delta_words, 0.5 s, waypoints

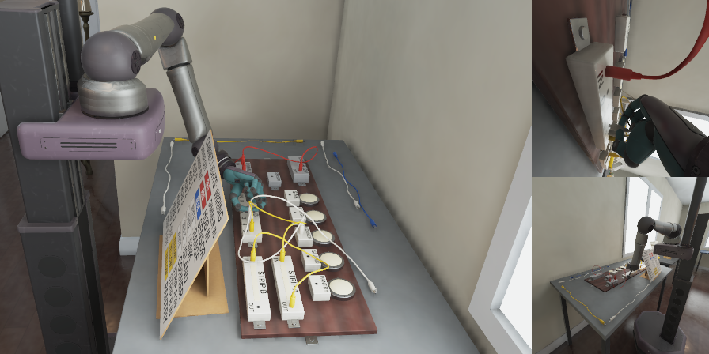R -2 652 1052, 13 52 -85, 99 -8 10, 0, tips 17 35 106, 18 56 109, 7 45 63, -10 43 56, -22 42 51. Base. Camera 1510, 3 46 89, 100 -6 0

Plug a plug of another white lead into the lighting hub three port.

R left 1 down 11 away 1 tipaway 0t504524484i505478483m500500500r500500500l501500500
